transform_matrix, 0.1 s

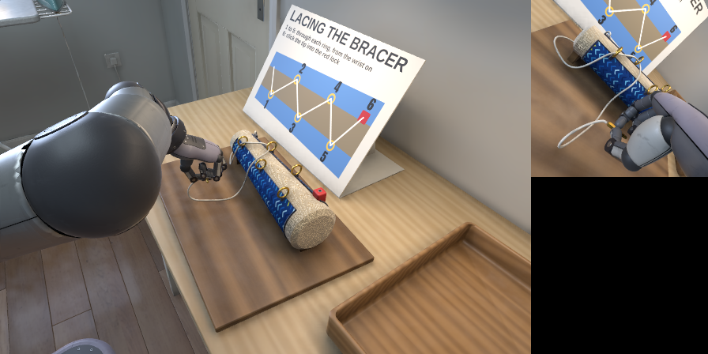R 474 -120 75, 0 0 -100, 90 -44 0, 0, tips 15 34 90, 16 48 92, 6 37 57, -8 35 51. Base. Camera 208 -573 509, 52 57 -63, 74 -67 1
matrix: 0.438 0.899 -0.001 0.474 0.899 -0.438 -0.002 -0.120 -0.002 -0.001 -1.000 0.075; gripper: 0.000; thumb: 0.015 0.034 0.090; index: 0.016 0.048 0.092; middle: 0.006 0.037 0.057; ring: -0.008 0.035 0.051
base: 0.000 0.000 0.000

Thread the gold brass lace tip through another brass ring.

matrix: 0.437 0.900 0.003 0.488 0.900 -0.437 0.000 -0.124 0.002 0.003 -1.000 0.034; thumb: 0.016 0.037 0.089; index: 0.016 0.045 0.091; middle: 0.006 0.037 0.056; ring: -0.008 0.035 0.050
